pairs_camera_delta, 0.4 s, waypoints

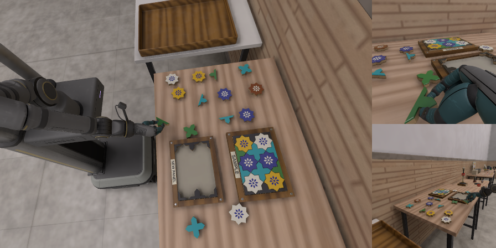R -107 1 750, 44 -27 85, 84 47 -29, 6, tips 13 26 104, 14 52 105, 6 37 55. Base. Camera 1586, -8 -40 -91

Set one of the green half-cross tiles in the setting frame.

position x=+0 y=-1 z=-1 rotation rx=+0.1 ry=+0.0 rz=-0.1 grip=-6 thumb thumb_x=+2 thumb_y=+15 thumb_z=-5 index index_x=+2 index_y=-15 index_z=-5 middle middle_x=+0 middle_y=+1 middle_z=-3 | base forward=+0 left=+0 turn_left=+0.0
